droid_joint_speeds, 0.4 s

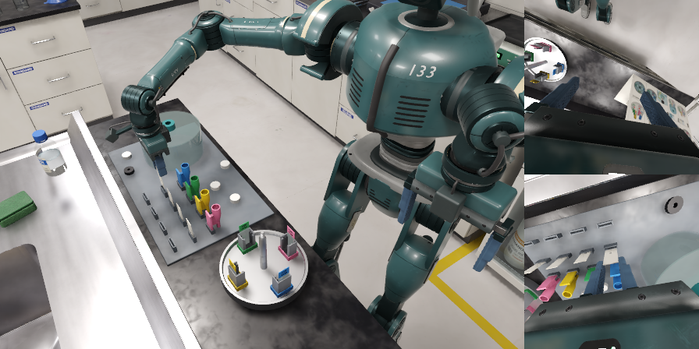R joints 73 71 -83 93 -95 82 32, 440 -425 103, -3 1 -100, -19 -98 0, 25. L joints -22 126 40 125 125 -82 52, 334 249 325, 0 0 -100, 0 100 0, 110. Torso joints 467. Base. Camera 771 355 797, -49 -55 -67, -73 68 -3

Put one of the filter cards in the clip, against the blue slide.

[0.43, -0.08, 0.04, 0.32, 0.15, 0.45, -0.05, 1.00, 0.01, 0.00, 0.01, -0.01, 0.02, -0.02, -0.01, 0.00, -0.008, 0.000, 0.000, 0.000]
